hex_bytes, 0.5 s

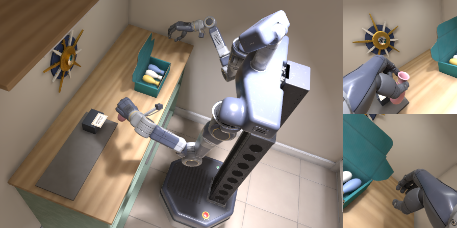R 165 1058 1395, -42 91 5, -90 -42 11, 24, tips 15 27 124, 21 66 125, 4 66 126, -12 67 122, -28 69 109. L -49 1047 835, -6 83 55, 70 43 -57, 5, tips 23 -33 123, 15 -61 125, 6 -45 63, -10 -42 56, -22 -41 51. Base. Camera 1234, 11 78 61, 99 -14 0

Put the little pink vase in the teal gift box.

800800800800800800C02800800800800800800800800800800800800800800800C86823A765DA673BB5FFF7DE81180980C8117F8800800800800800800800800800800800800
